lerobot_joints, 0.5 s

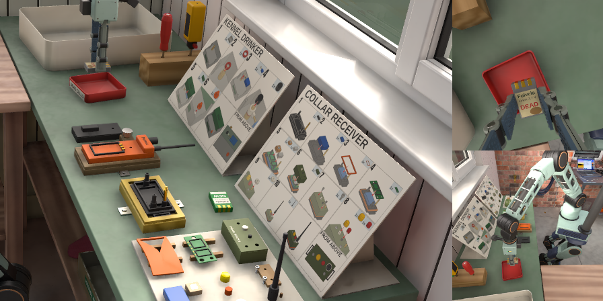R joints -46 39 20 88 -15 56 50, 305 475 922, 0 -1 -100, 34 -94 1, 37. Torso joints 340. Base. Camera 415 -1330 1697, 12 87 -49, 99 -7 13
{"j1.pos": -46.4, "j2.pos": 39.1, "j3.pos": 19.7, "j4.pos": 88.3, "j5.pos": -15.0, "j6.pos": 55.6, "j7.pos": 50.4, "grip.pos": 27, "t1.pos": 340.0, "forward.pos": 0.0, "left.pos": 0.0, "turn_left.pos": 0.0}

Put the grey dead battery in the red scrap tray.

{"j1.pos": -49.0, "j2.pos": 44.2, "j3.pos": 19.5, "j4.pos": 83.2, "j5.pos": -16.4, "j6.pos": 55.1, "j7.pos": 52.6, "grip.pos": 20, "t1.pos": 340.1, "forward.pos": 0.0, "left.pos": 0.0, "turn_left.pos": 0.0}
